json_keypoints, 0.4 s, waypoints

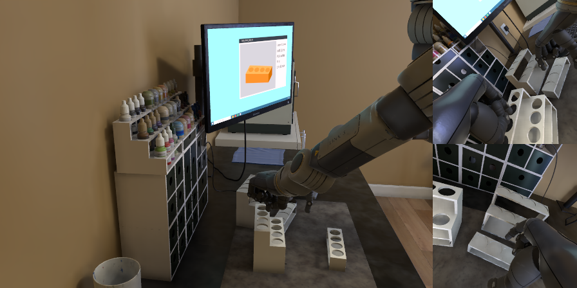R 428 -95 65, 10 26 -96, 96 -28 3, 52, tips 15 1 124, 15 92 125, 6 44 74, -10 40 66, -21 39 60. L 490 79 138, 18 -27 -95, -52 79 -32, 0, tips 21 -44 81, 18 -48 125, 6 -44 74, -10 -40 66, -22 -39 60. Camera 469 880 537, 17 -94 -29, -98 -18 -1
{"right": {"points": [415.9, -125.9, 180.8, 393.1, -85.1, 64.5, 462.5, -105.2, 66.3], "thumb": [14.7, 0.8, 124.2], "index": [15.2, 92.4, 125.2], "middle": [6.3, 43.8, 74.3], "ring": [-10.0, 40.3, 66.1], "little": [-21.5, 38.7, 59.6]}, "left": {"points": [468.6, 112.2, 251.2, 484.6, 87.4, 134.5, 494.9, 71.5, 141.0], "thumb": [21.2, -44.4, 80.8], "index": [17.6, -47.7, 124.5], "middle": [6.0, -43.6, 74.2], "ring": [-9.9, -40.1, 66.3], "little": [-22.4, -39.0, 59.8]}}

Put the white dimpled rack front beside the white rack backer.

{"right": {"points": [428.7, -129.8, 168.6, 415.6, -91.9, 52.6, 465.7, -106.3, 53.9], "thumb": [14.8, 13.2, 124.3], "index": [15.2, 78.5, 125.2], "middle": [6.3, 43.1, 73.6], "ring": [-10.0, 40.3, 66.2], "little": [-21.2, 38.7, 59.6]}, "left": {"points": [468.5, 112.4, 251.2, 484.5, 87.5, 134.5, 494.8, 71.7, 141.0], "thumb": [21.2, -44.5, 80.8], "index": [17.8, -47.0, 124.5], "middle": [6.3, -43.1, 74.6], "ring": [-9.7, -40.3, 66.5], "little": [-22.3, -38.8, 60.0]}}
